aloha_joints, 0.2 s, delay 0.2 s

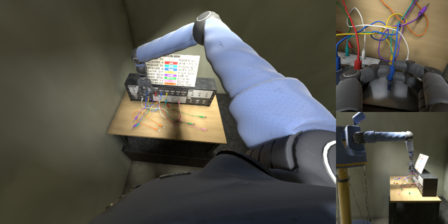R joints 95 18 -120 78 -62 9 78, 885 -74 138, 3 -1 -100, 28 96 0, 5, tips 0 -15 157, 15 12 159, -15 12 160. Torso joints 905. Head -19 53. Camera 126 -10 854, 57 -20 -80, -32 -95 1
[1.659, 0.307, -2.099, 1.359, -1.082, 0.157, 1.362, 0.03, 0.000, -0.015, 0.157, 0.015, 0.012, 0.159, -0.015, 0.012, 0.160, 0.905, -0.330, 0.925]

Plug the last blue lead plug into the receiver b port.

[1.655, 0.300, -2.102, 1.323, -1.082, 0.172, 1.338, 0.00, 0.000, 0.003, 0.146, 0.015, -0.003, 0.151, -0.015, -0.006, 0.150, 0.905, -0.328, 0.923]
